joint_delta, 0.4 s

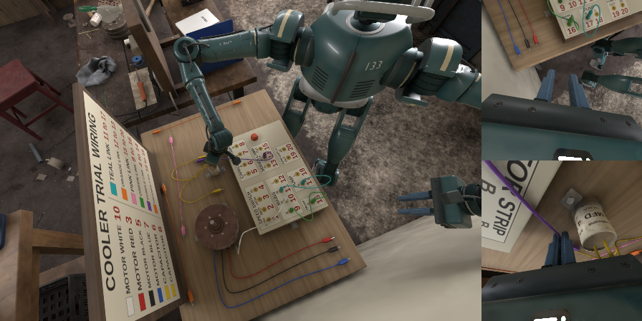R joints 99 59 -119 109 72 -83 -42, 425 -362 789, 3 -35 -94, 100 8 0, 3. L joints 102 75 -89 110 119 -78 -44, 420 263 980, 9 -51 -85, -98 -19 0, 25. Torso joints 306. Base. Camera 698 -46 1598, -35 -23 -91, -40 91 -8

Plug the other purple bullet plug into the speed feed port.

R510505505509507488498498 B500500500
